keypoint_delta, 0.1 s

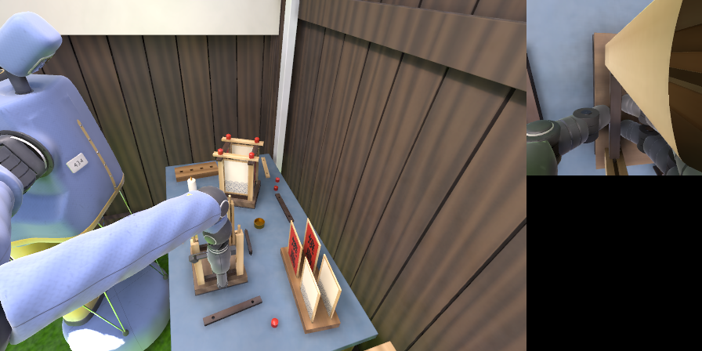R -105 786 503, -4 99 15, -26 -15 95, 7, tips 0 -14 176, 15 15 178, -15 16 178. Base. Camera 1626, 3 60 80, 100 -5 0

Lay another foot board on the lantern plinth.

R500500500498499506502501493t500504498i500496499m500495498
